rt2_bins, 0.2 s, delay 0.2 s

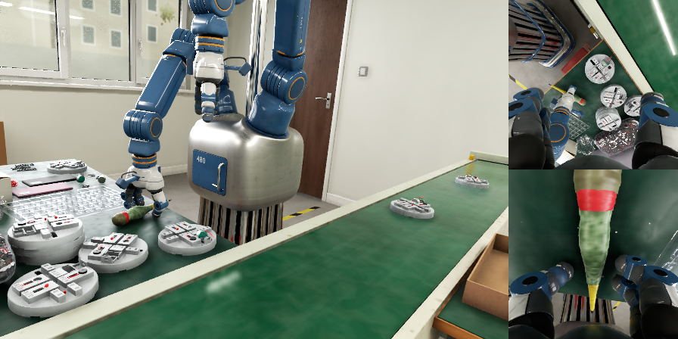R 478 114 25, -8 -8 -99, 25 -97 5, 50, tips 0 -37 116, 15 36 117, -15 36 117. L 445 309 299, 0 0 -100, 61 80 -1, 115, tips 0 72 116, 15 -70 117, -16 -71 117. Camera 929 907 360, -71 -66 -24, -69 72 8

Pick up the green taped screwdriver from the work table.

0 128 128 128 128 128 128 178 128 131 128 128 125 128 128 125 128 128 128 128 128 128 128 0 128 128 128 128 128 128 128 128 128
